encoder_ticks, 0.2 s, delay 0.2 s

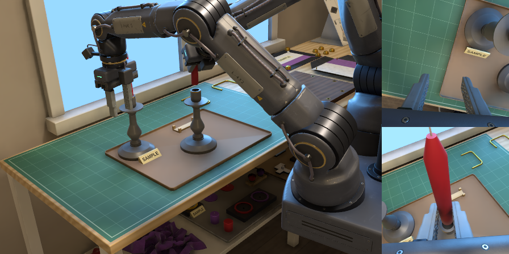R joints -65 44 -30 90 -51 58 101, 527 -2 261, 65 -40 -65, -54 -84 -2, 19. L joints -3 44 0 57 -20 81 7, 600 237 206, -1 -1 -100, 0 -100 1, 46. Torso joints 494. Base. Camera -233 1010 668, 56 -71 -43, -80 -59 -5
1304,2551,1708,3073,1463,2704,3192,19,2013,2546,2050,2694,1821,2975,2123,46,494,0,0,2048

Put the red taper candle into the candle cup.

1291,2560,1703,3083,1447,2703,3203,11,2013,2545,2050,2695,1821,2974,2123,46,494,0,0,2048
